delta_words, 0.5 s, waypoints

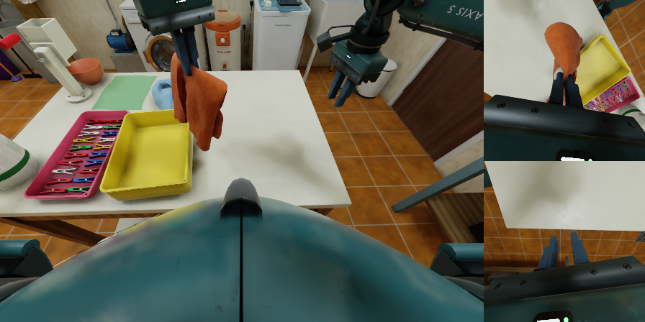R 245 290 403, -1 100 0, -28 0 96, 24. L -103 189 363, 1 100 -1, -80 0 -60, 6. Base. Head 0 55. Camera 1355, 0 82 57, 100 0 0

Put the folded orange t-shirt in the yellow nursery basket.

R right 0 L left 91 up 8 away 45 ccw 32 close 1 B500500500 E500500
